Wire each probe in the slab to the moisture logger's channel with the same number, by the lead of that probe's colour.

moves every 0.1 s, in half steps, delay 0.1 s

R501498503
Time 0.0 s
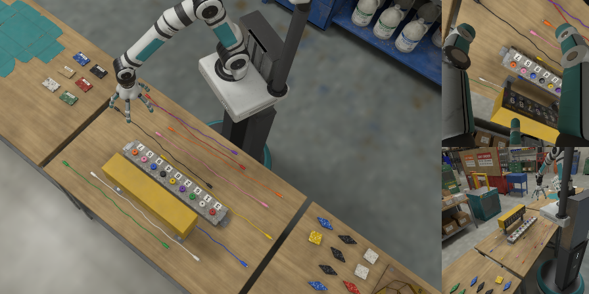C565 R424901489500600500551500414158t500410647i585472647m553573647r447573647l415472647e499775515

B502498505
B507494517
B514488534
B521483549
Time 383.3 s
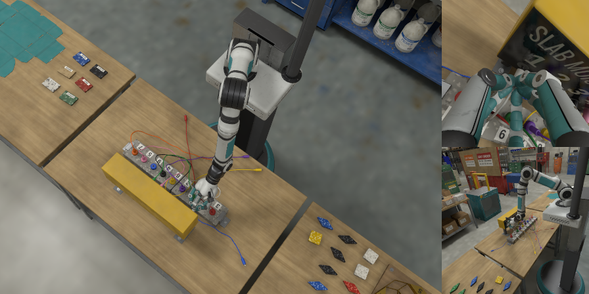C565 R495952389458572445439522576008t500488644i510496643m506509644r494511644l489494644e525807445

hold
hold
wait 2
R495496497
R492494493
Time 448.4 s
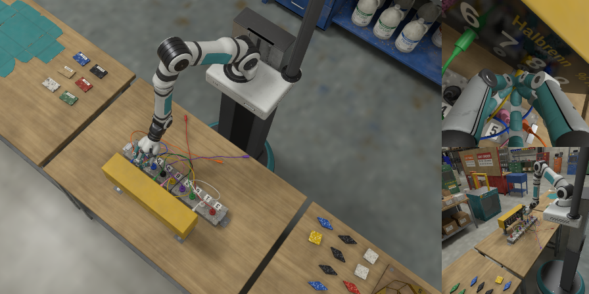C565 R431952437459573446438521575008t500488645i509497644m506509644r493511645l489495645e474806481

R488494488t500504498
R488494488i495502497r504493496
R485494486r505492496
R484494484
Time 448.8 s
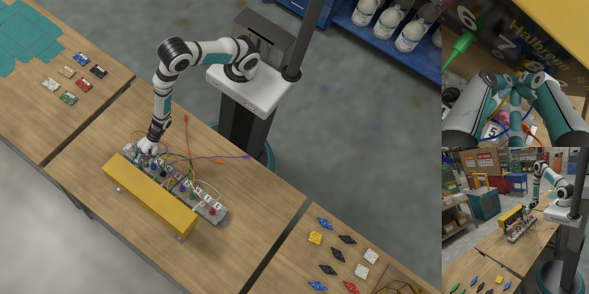C565 R430952436460574446438521575008t500489645i509497644m505509644r492512645l487495645e474806481

R486492485
R486490487t500501500i498501499m500497499r505494497l508503497
R485488489t500501499l508503496
Rr506494496
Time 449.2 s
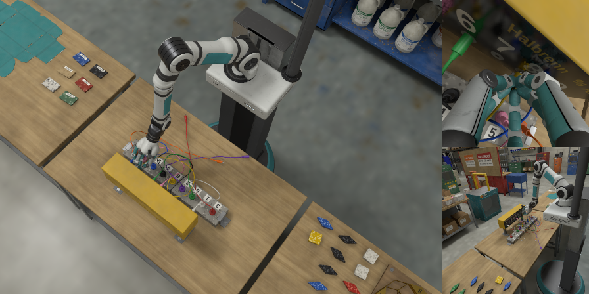C565 R430951436460574446438521576009t500489645i509497644m504509644r489512647l485495647e474806481

R488490488t500499500i500499500m502499500r505496497l506501497
R488488488
Rl507501497
Rt500501500m501499500
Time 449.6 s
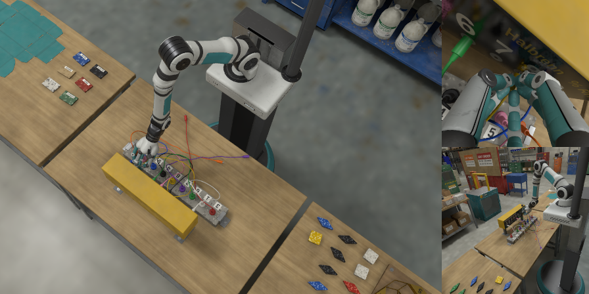C565 R430950435460574446438521576012t500487645i510497645m506510644r487513647l482496648e475805481

hold
Rt500504499i496502498m498497498r508493495l512502495
hold
R491498492t500501500i499500500m500499500r506495497l508501497
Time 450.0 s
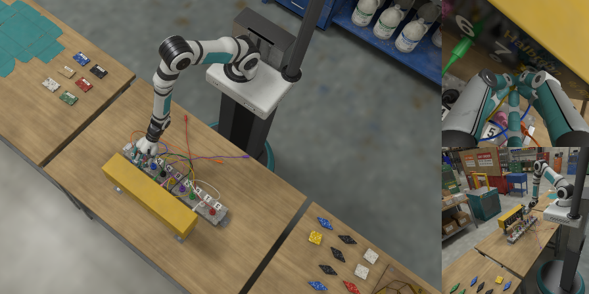C565 R430950435460574446438521576012t500488645i510497645m506510645r488514647l483495648e475804481

R490500494
R490502494
R491504492t500500499i499500499
R489502491
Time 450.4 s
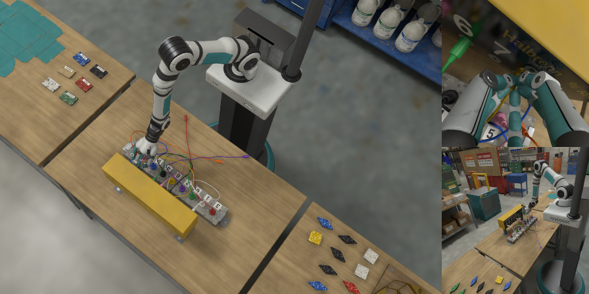C565 R429950435460574446438521576011t500488646i510497645m506510645r489513647l484495647e475805481

R488498488
R488496488t500503499i496501498m499496498r505494496l509503496
R488494488r506493496l509503496
R487492490t500502499i497501498m499497498r505494496
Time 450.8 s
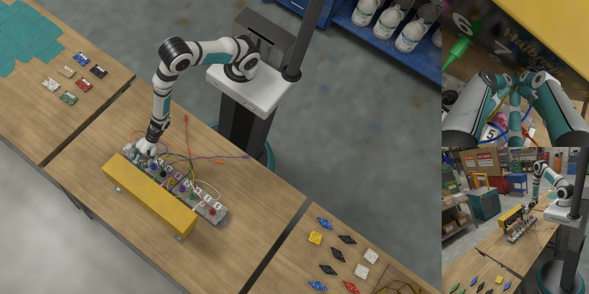C565 R429951435460574446438521576011t500488645i510497645m506510645r490513647l484495647e474806481

R487490490t500500499i499500500m501500500r504496498l506502497
Rr504496497
R490492489
R489492491t500501500i499500499r505495497
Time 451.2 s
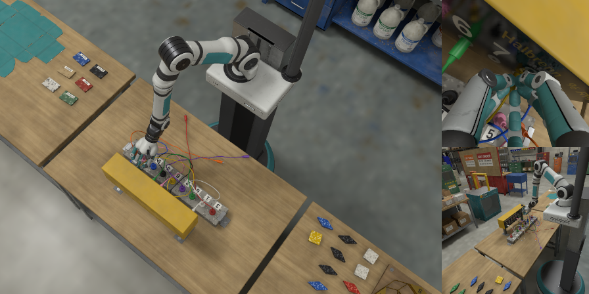C565 R429950435460574446438521576012t500487645i510497645m506510645r489514647l483496648e475805481

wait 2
Rt500503499i496501498m499496498r508492495l511502495
R492494493t500502499i497501498m499497498r507493495
R495494497t500498500i502499500m502501500r505497497l506500497
R497494501t500492501i509497502m506506502r501502499l500498498
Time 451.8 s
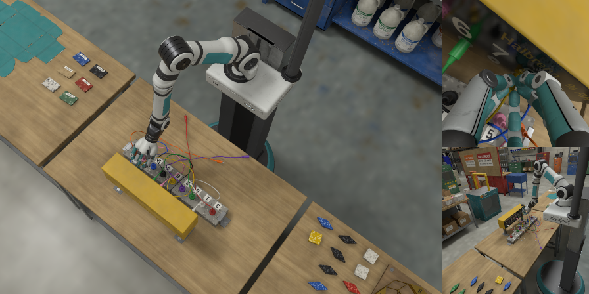C565 R429950435460574446438521576011t500488645i510497644m505509644r488514647l482496648e475805481

R501492505t500490501i511496502m507508502r499504499l497498498
R508486514t500493501l497498499
R517478526i508497502m503504501
R527468537
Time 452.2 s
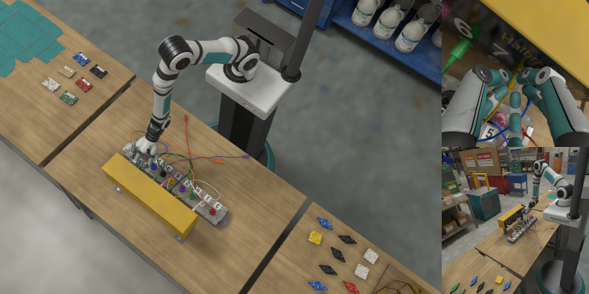C565 R429948436459573445438521575025t500479646i518494645m511516646r488517646l480494646e475803482

R534456545i501500500
R530460541
R516478524
hold
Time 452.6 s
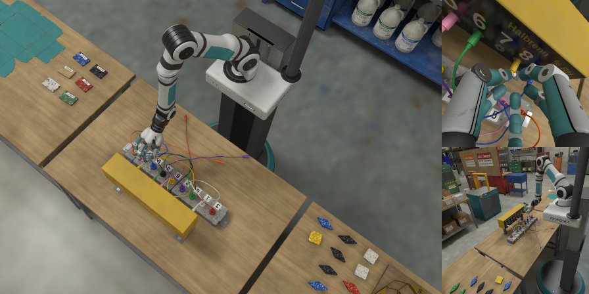C565 R435941444459573445438521575028t500478646i521493646m512518646r487518646l479493646e479795488

hold
hold
R516468509500496500500
R536442521500488500500
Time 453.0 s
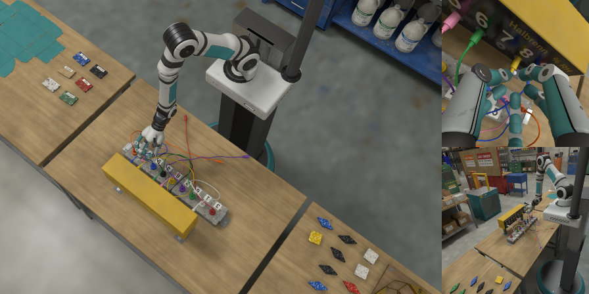C565 R436940444459573445438521575028t500478647i521493646m512518646r487518646l479493646e479795488

R573458529499468502500
R605496531500450500500
R612520526498438499500
R603530521498434499500
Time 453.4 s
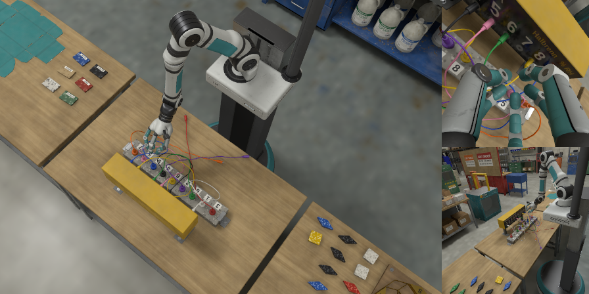C565 R450933449471573438423521561028t500478647i521493646m512518646r487518646l479493646e483787495

R595532521498432499500
R593534520499432497500
R588532519501434498500
R583532516500434500500
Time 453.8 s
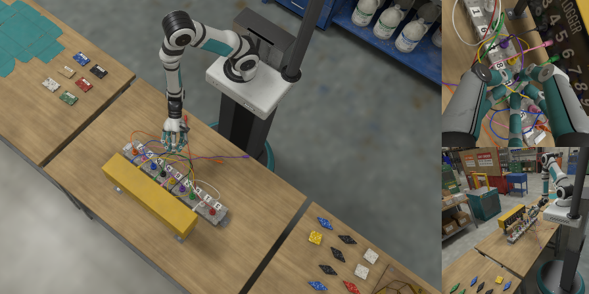C565 R472940453503572431404521518028t500478646i521493646m512518646r487518646l479493646e476793498

R581532515498432499500
R581534515499434497500
R582532514501434498500
R581532513500434500500
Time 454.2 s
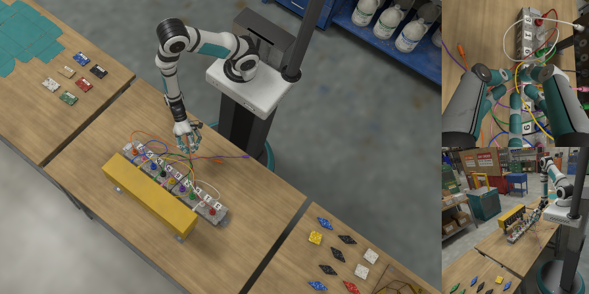C565 R490947456535572440407522472028t500478646i521493646m512518646r487518646l479493646e472800495

R581532513500434500500
R582534514500434500500
R587536514500434500500
R590538513500436500500
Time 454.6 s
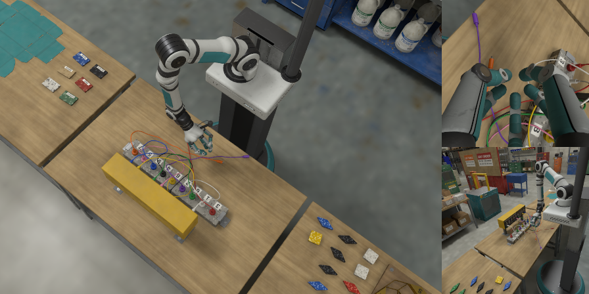C565 R508954459559572463431521431028t500478646i521493646m512518646r487518646l479493646e472807483

R594540513500436500500
R599544514500436500500
R602558516500436500500
R601566518500442500500
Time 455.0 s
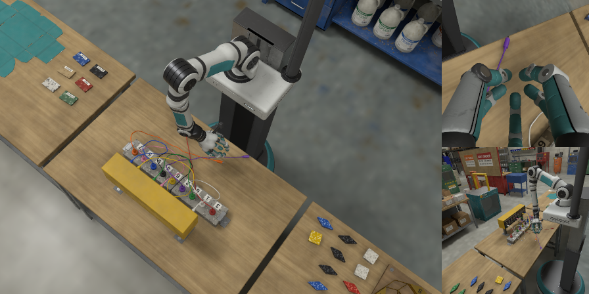C565 R528963463569572495470521407028t500478646i521493646m512518646r487518646l479493646e482816463

R573562515500464500500
R539550509500486500500
R513532505
R502518504
